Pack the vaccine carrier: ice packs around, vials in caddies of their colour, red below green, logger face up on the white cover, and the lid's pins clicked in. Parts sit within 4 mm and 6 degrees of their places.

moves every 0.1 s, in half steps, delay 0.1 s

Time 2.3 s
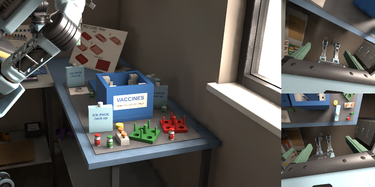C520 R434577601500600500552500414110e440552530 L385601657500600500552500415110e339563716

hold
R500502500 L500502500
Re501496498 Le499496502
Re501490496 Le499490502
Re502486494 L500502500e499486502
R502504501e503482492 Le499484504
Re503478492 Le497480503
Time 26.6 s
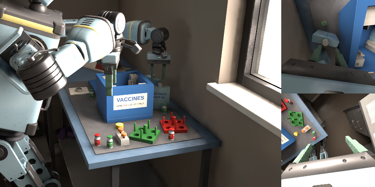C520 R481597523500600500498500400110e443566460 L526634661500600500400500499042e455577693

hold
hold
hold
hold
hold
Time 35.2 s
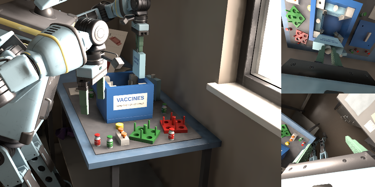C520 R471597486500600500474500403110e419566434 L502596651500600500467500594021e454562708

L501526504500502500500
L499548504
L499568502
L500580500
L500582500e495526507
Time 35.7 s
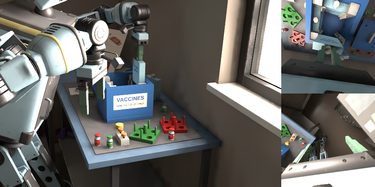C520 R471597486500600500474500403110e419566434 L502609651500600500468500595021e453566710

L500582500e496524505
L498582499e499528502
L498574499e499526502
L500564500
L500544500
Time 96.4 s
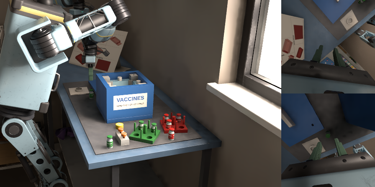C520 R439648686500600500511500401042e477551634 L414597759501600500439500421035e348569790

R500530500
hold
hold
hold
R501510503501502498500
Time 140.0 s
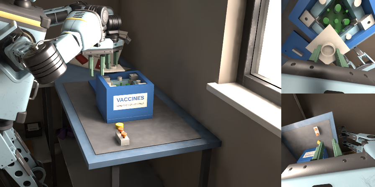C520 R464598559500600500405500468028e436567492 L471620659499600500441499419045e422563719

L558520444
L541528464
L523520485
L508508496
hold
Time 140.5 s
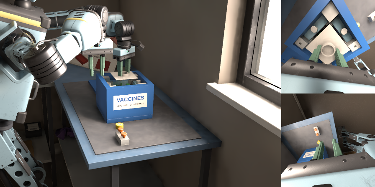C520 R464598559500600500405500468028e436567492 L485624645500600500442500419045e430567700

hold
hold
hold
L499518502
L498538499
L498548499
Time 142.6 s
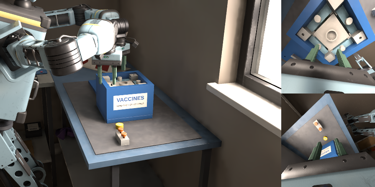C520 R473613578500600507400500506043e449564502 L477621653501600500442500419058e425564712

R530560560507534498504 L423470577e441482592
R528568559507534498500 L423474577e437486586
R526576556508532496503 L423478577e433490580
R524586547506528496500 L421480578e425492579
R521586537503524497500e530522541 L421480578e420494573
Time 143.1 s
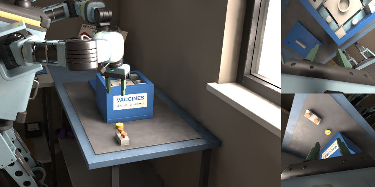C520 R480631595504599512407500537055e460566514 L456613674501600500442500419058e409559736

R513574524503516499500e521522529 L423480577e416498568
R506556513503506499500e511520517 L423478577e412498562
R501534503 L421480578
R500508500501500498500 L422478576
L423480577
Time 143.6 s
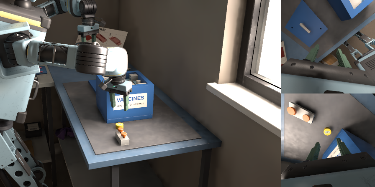C520 R483649600507599513412500548055e465572521 L435607695501600500442500419058e384558755

L423480577
R500500500 L423480578
L423480577
L423480577
L427480574
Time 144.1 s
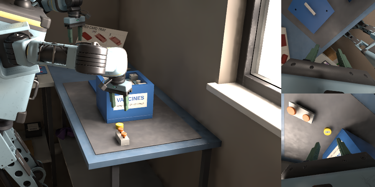C520 R483649600508599513413500548055e465572521 L414601717501600500442500419058e354564764

L437482562
L453488547
L476494525
L495498509
hold
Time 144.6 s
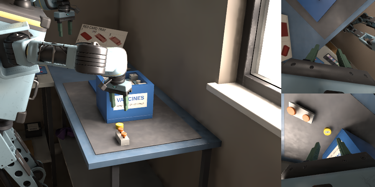C520 R483649600508599513412500548055e465572521 L399597731501600500442500419058e333570763

hold
R500520500
R500540500
R501552498 L500500500
R501552498
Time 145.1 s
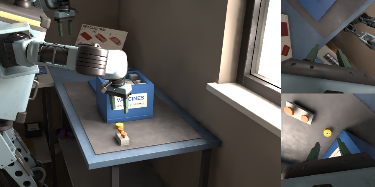C520 R483653600508599513412500548055e466574522 L399597731500600500442500419058e334570763

R500554500
R500552500
R500544500e505514510
R500532500
R502516501
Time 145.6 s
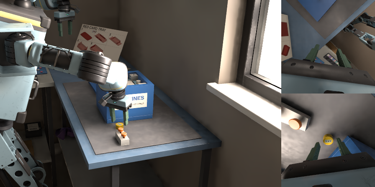C520 R483667600507599513412500548055e467580524 L399597731500600500442500419058e334570763

hold
hold
R498498499500500500472
hold
R500500500
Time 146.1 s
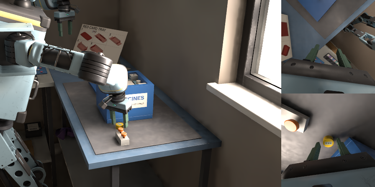C520 R483669600508599513412500548045e467581525 L399597731500600500442500419058e334569763

hold
R500496500
R500474500500500500493
R500446500500500500504
R500418500
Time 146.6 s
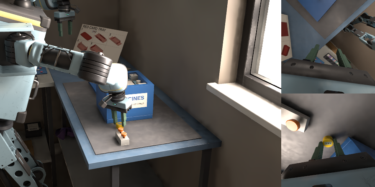C520 R483667600508599513412500548033e467580524 L399597731500600500442500419058e334570763

R498400499e490454481
R499394502e489450483
R499394504e490456488
R499394508e492460493
R501398515e498458506
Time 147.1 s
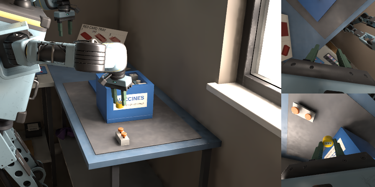C520 R483640601508599514412500548033e464568520 L399597731501600500442500419058e334569763

R502404530e506454524
R501414549e515456541
R503442573e527466567
R505474593e533472586
R505510599
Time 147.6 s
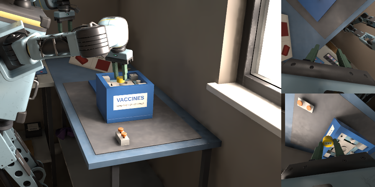C520 R483616612508599513413500549033e467557529 L399597731501600500442500419058e334569763

R505528599
R505538599
R505542593
R503542573
R503536550
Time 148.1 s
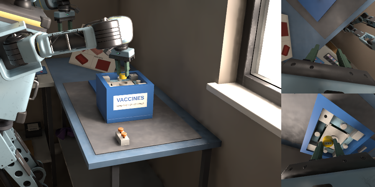C520 R485624639507599513413500549033e475558556 L399597731500600500442500419058e334570763

R502522524
hold
R500500500
hold
hold
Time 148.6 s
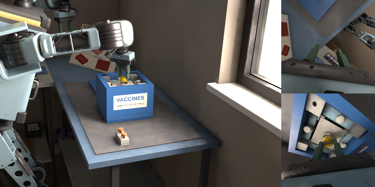C520 R485628646508599513413500548033e476561563 L399597731500600500442500419058e334570763

R500504500
R500510500
R502512501
R502510501
R500510500
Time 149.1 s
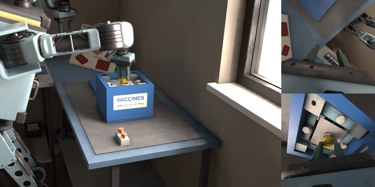C520 R485630646508599513413500548033e476562563 L399597731500600500442500419058e334570763

R500510500
R500510500
R500510500
R500510500e499500502
R500510500e499498502
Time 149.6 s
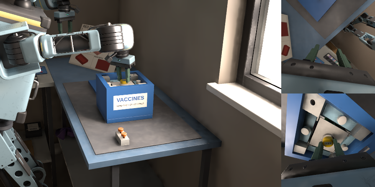C520 R485633646508599513413500548033e476563563 L399597731500600500442500419058e334570763

hold
hold
hold
R500502500499500502514 L522518497500490500500
R500498500 L548538496500478500496
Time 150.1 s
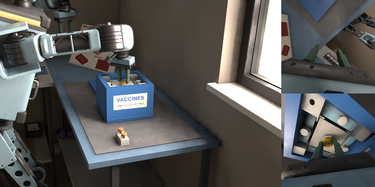C520 R485634646508599513413500548035e476563563 L399598731501600500443500418058e334570763

R501480498 L568554495500470500500e553490506
R501458492 L581562493500466500500
R494442470 L584564492500464500497
R487434447497500501500 L586568491500462500495
R482440426 L586568491501462498500
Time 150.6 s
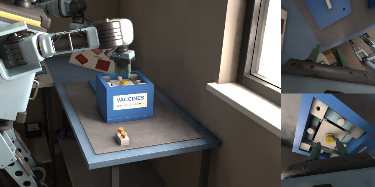C520 R484624641507599513413500549047e475560560 L420614730499600500470500405049e349568764

R478450413497500503500 L588570491501462498497
R478462409495500502500e477478415 L586568491501462498500e579510486
R478468407495500502500 L586570493501462498500e579512482
R477472405494500504500 L585570494501462498500e576520478
R478474403494500504500 L583572494501464498495e575526474
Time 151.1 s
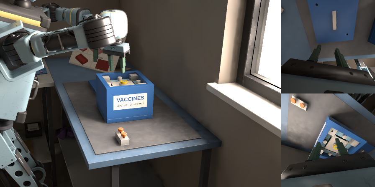C520 R478612617505599510413500549047e469553538 L443633727499600500506500400046e372571761

R478478403494500504500 L579576492501466498500e572530471
R478478403495500502500 L573576492501468498500
R478478403495500502500 L553570494501476498500
R478476403495500502500 L533556497501486498500
R476476402494500504500 L515532499499492497500
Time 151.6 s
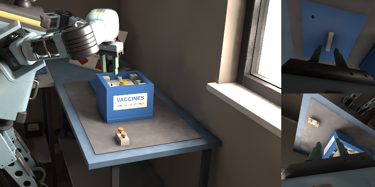C520 R472606590503600506413500549047e458556514 L462653725499600500533501406041e390580753

R476476402494500504500
R476478402493500502500 L502500501500500500500
R479478405493500502500 L500500500
R482482421
R487486442497500503500
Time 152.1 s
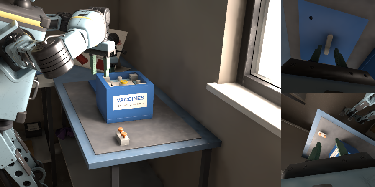C520 R466599564501600501413500549047e441564496 L463655725500600500535500406041e392582752

R494494470
R499498491
hold
hold
L502508501
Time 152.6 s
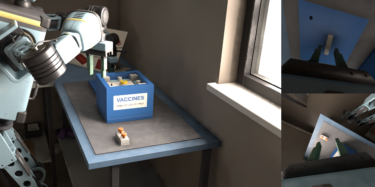C520 R464598559500600500413500549047e436568492 L463655725500600500535500406041e392582752

L503518503
L504530501
L502536501
L500534500
L500528500
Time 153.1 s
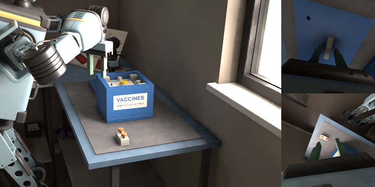C520 R464598559500600500413500549047e436568492 L463662726500600500535500406041e393585751

L500516500
hold
L500500500
L500500500500500500460
hold
hold
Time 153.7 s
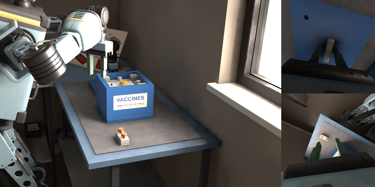C520 R464598559500600500413500549047e436568492 L463665726500600500535500406036e394587751

hold
hold
hold
L500496500e499490502
L500476500
L501450498
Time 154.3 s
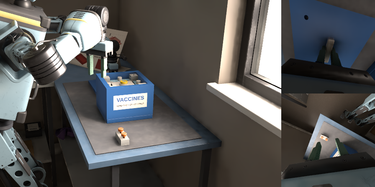C520 R464598559500600500413500549047e436568492 L463665726500600500535500406018e394586751

L502422494
L504404489
L507396481e502452501
L509400469e508452495
L513408453e520456486
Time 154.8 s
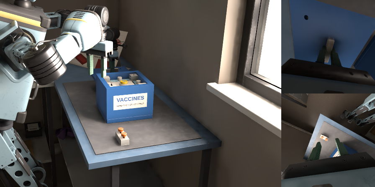C520 R464598559500600500413500549047e436568492 L464644724500600500535500406018e393577752

L517416440e529460479
L520430426500502500500e539468469
L524440417e543472462
L524454409e548478456
L526468405e553480447
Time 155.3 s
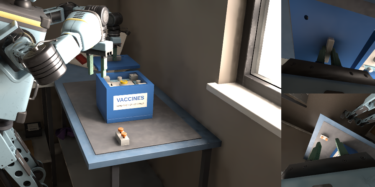C520 R464598559500600500413500549047e436568492 L469622706500600500534500406018e402567745

L527476401e553482442
L528482399e553488436
L528486399e550492431
L528486399499502497500e547490428
L527492401e544494425
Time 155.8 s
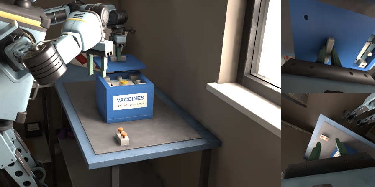C520 R464598559500600500413500549047e436568492 L476616679500600500534500406018e416563728

L528494399500502500500e542498418
L528496399e538500412
L526506405e533506414
L520516426e523510432
L513528452e514516454
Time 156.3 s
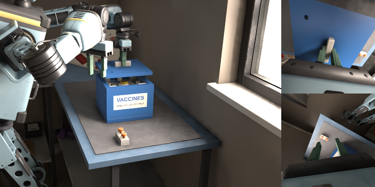C520 R464598559500600500413500549047e436568492 L484615651500600500533500406018e428562705

L506516477
hold
hold
L499498502
hold
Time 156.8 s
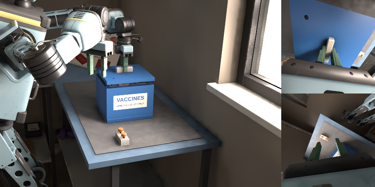C520 R464598559500600500413500549047e436568492 L485619645500600500533500406018e430565699

L499504502
L497508501
R500500500 L497508501
L499508502
L499510502
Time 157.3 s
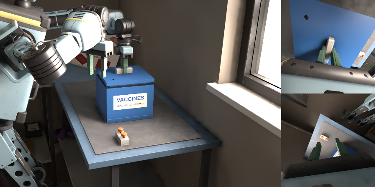C520 R464598559500600500413500549047e436568492 L485621645500600500533500406018e430566699

L499510502
L500508500
L500508500
L500504500500502500500
hold
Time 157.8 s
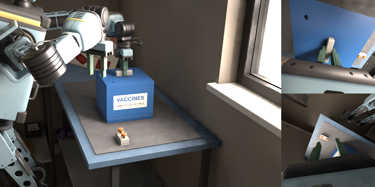C520 R464598559500600500413500549047e436568492 L485624645500600500533500406018e430567700

hold
R519514505500496500500 L500502500500500500517
R539532510500490500496 L500498500
R554552515500488500500 L500480500
R562566518500486500496e528496516 L500458500
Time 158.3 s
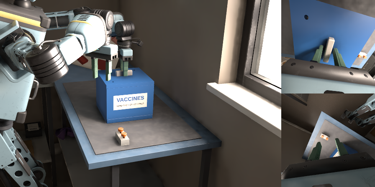C520 R470603560500600500410500544043e437568493 L485624645500600500532500405035e430567700

R560576517500486500500e527496518 L497438503
R554582515501486498500 L491426507
R546588514501488498500 L477418522e485452524
R538590512501492498500 L462418540
R530594511501494498497 L446430555
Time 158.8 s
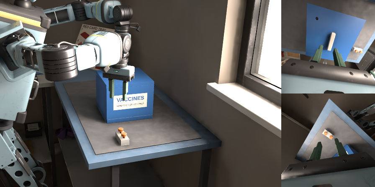C520 R485625564499600500406499533042e445568498 L481605649500600500532500405035e428558702

R523598508501494498500 L433450567
R517598506 L427470574
R511594504500498500500e519514518 L424482575e446488591
R506578502 L423494577e439490586
R502556501 L421500578
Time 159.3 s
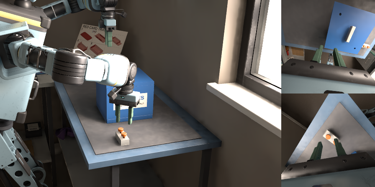C520 R490651566499600499404499530039e451573503 L463594668501600500532500405035e416551725

R498530499501500498500 L421504578
R498508499 L423506577
R500500500 L423506577
L422506576
L421506578502500501500
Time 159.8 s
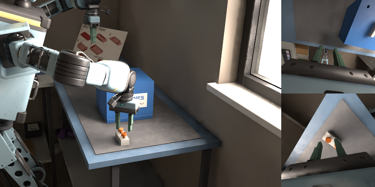C520 R489657566500600500404500529039e452575504 L441595689501600500532500405035e396554747

L423504578e403514552
L423504577e399516544
L423504577e392522540
L424506575
L423504577
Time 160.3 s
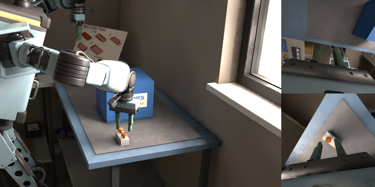C520 R489657566500600500404500529039e452575504 L420596710501600500532500405035e368559761

L423502577
L424504575
L438504560
L456502546
L478500526
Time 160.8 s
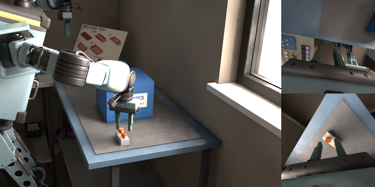C520 R489657566500600500404500529039e452575504 L401597729501600500532500405035e338568764

L493500508
hold
hold
R499514502
R499528502
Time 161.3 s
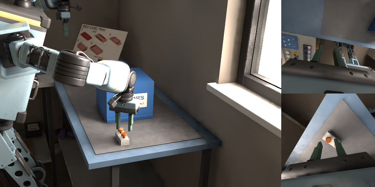C520 R489657566500600500404500529039e452575504 L399597731501600501532500405035e334570763

R500530500
R500524500
R500514500
R500504500
hold
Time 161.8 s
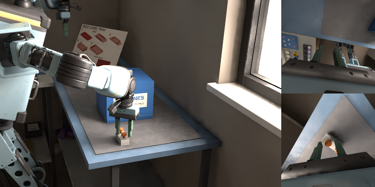C520 R489663566500600500404500529039e454577506 L399597731500600501532500405035e334570763

R500500500500500500470
hold
hold
hold
R500496500
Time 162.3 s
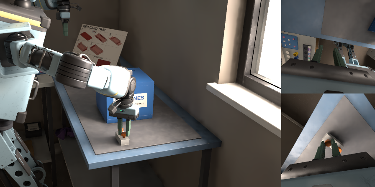C520 R489663566500600500404500529020e454577506 L399597731500600501532500405035e334570763

R500480500
R500460500
R499442502
R497430503
R496414511
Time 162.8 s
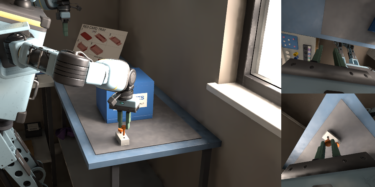C520 R489653566500600500404500529020e452575504 L399597731500600501532500405035e334570763

R493404521e499468502
R490404535e509462512
R487410548
R481422563
R477434575
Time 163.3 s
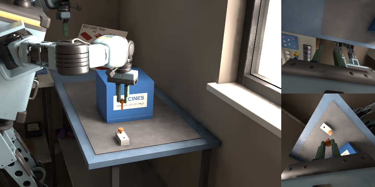C520 R487628576500600500404500530020e453567505 L399597731500600501532501405035e334570763

R475448587
R473462592e544460573
R472472596
R471476598
R470478600
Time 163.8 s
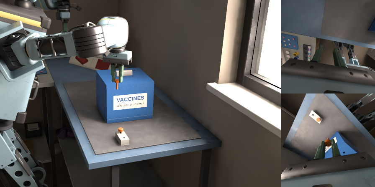C520 R479616600500600499404500530020e464557523 L399597731500600501532501405035e334570763

R472484596
R477494581e520478575
R483502558
R492504529
R497502508
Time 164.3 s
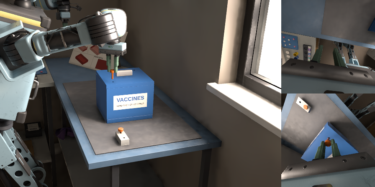C520 R473614621500600499404500530020e471551544 L399597731500600501532500405035e334570763

hold
hold
R501508503
R505518504
R503522503
